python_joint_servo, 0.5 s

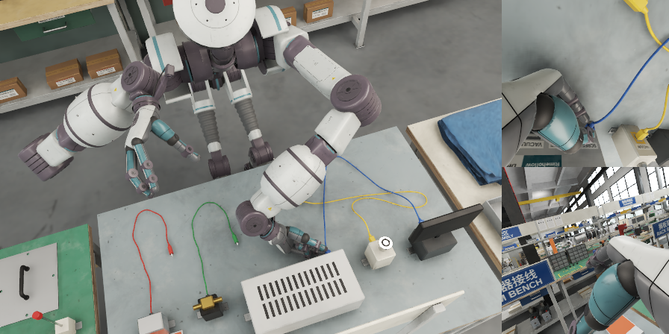R joints 128 59 -47 132 43 -96 112, 690 -239 482, 78 37 -50, 58 -73 37, 119, tips 21 -14 152, 30 130 154, 6 130 155. L joints 142 13 -119 92 69 -95 -47, 829 90 48, 59 80 -11, 6 10 99, 1, tips 23 -45 152, 23 -77 155, 9 -56 78. Torso joints 270. Camera 1209 -165 1214, -53 11 -84, 31 95 -8
right.servo_j([2.241, 1.038, -0.813, 2.301, 0.745, -1.671, 1.961])
right.gripper.move(0.119)
right.move_thumb(0.021, -0.014, 0.152)
right.move_index(0.030, 0.130, 0.154)
right.move_middle(0.006, 0.130, 0.155)
left.servo_j([2.480, 0.223, -2.071, 1.607, 1.202, -1.656, -0.826])
left.gripper.move(0.001)
left.move_thumb(0.023, -0.045, 0.152)
left.move_index(0.023, -0.077, 0.155)
left.move_middle(0.009, -0.056, 0.078)
torso.move(0.270)

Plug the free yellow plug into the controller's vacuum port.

right.servo_j([2.236, 1.041, -0.814, 2.302, 0.743, -1.668, 1.963])
left.servo_j([2.582, 0.516, -1.911, 2.120, 1.224, -1.477, -0.829])
left.gripper.move(0.005)
left.move_thumb(0.022, -0.040, 0.153)
left.move_index(0.024, -0.077, 0.155)
left.move_middle(0.009, -0.054, 0.089)
torso.move(0.271)
